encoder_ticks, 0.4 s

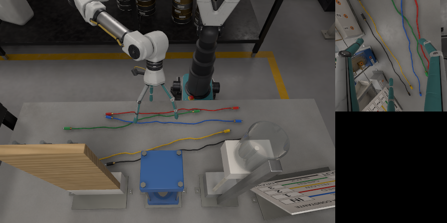R joints 103 67 -104 118 -108 71 101, 528 -267 942, 40 -2 -92, -63 72 -29, 175, tips 0 -96 200, 83 48 200, -83 48 200. Torso joints 353. Base. Camera 980 -196 1738, -50 -2 -87, -4 100 0
3218,2816,865,3391,816,2853,3193,175,0,-96,200,83,48,200,-83,48,200,353,0,0,2048

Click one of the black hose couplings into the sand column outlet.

3242,2828,848,3372,644,3046,3202,175,0,-96,200,83,48,200,-83,48,200,353,0,0,2048
